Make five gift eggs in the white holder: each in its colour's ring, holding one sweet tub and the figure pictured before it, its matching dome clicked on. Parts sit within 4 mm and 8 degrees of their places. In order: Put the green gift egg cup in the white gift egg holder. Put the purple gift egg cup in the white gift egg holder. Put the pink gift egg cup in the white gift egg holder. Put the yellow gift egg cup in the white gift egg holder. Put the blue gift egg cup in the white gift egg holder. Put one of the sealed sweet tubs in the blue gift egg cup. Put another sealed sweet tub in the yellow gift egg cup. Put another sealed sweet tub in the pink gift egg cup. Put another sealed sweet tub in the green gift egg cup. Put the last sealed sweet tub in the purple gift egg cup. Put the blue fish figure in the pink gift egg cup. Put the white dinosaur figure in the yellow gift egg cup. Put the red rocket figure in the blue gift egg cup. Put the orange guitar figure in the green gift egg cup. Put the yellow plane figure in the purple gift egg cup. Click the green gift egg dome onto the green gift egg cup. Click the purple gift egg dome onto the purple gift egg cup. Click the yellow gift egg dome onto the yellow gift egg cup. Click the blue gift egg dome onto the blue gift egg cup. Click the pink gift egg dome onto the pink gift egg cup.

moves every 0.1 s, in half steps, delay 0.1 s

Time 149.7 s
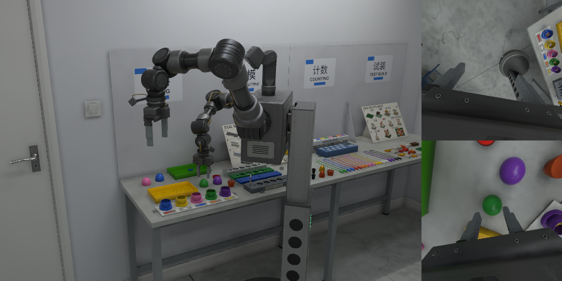C516 R490703753500600500593500462048e508601801 L453597577500600500531500595110e514524560

hold
hold
hold
R500506500498500500500
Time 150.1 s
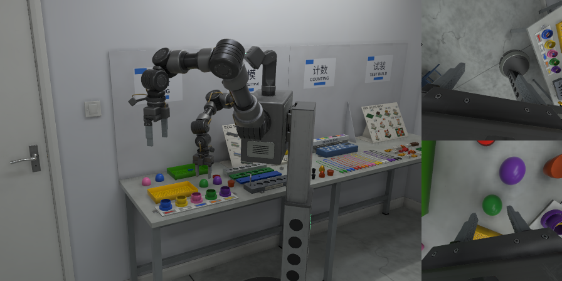C516 R490703753500600500593500462064e508601801 L453597577500600500531500595110e514524560

R502516500
R502530500e499516496
R502536500
R500536498
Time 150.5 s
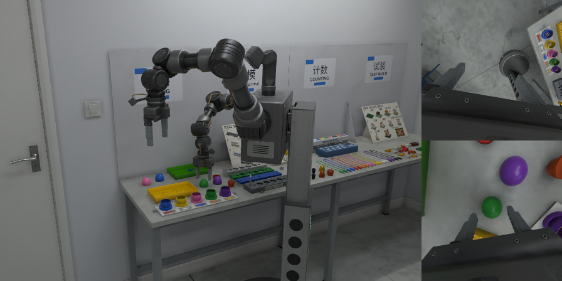C516 R490707753500600500593500462064e508604800 L453597577500600500531500595110e514523559

R500532498
R500522500500502500500
R500514500
hold
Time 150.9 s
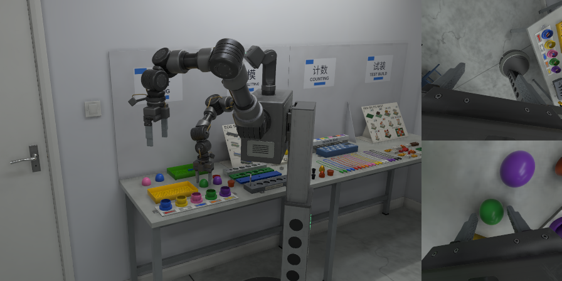C516 R490712752500600500592500462064e508608799 L453597577500600500531500595110e514523559

R500502500
hold
hold
R500500500500500500484
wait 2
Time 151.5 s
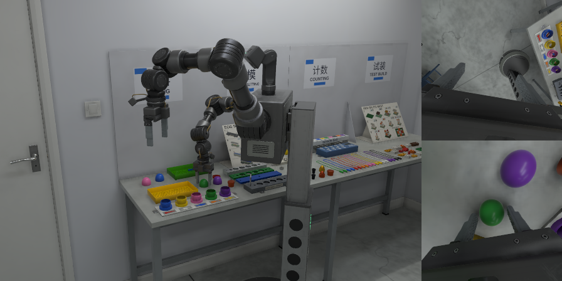C516 R490713752500600500592500462057e508608799 L453597577500600500531500595110e514523559

hold
hold
hold
R502492500500500500496
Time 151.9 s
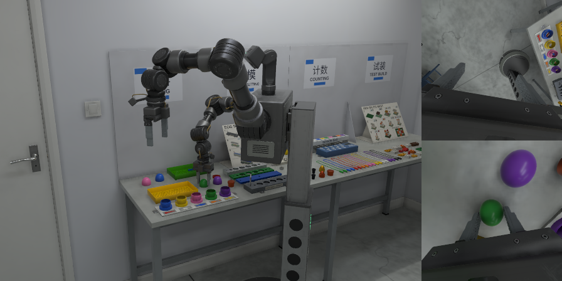C516 R490713752500600500592500462050e508608799 L453597577500600500531500595110e514523559

R501482502
R500466502
R500452500
R504448484500498500500
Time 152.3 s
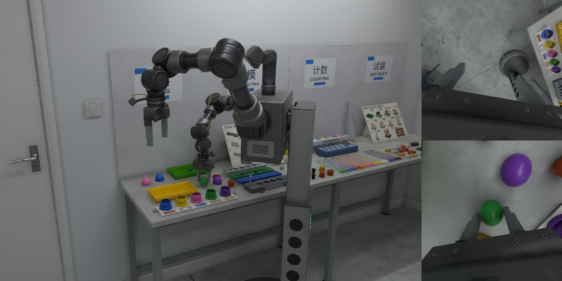C516 R490707753500600500592500461050e508604800 L453597577500600500531500595110e514523559

R509450463
R515456436
R520462414e454478436
R523468401e447482420
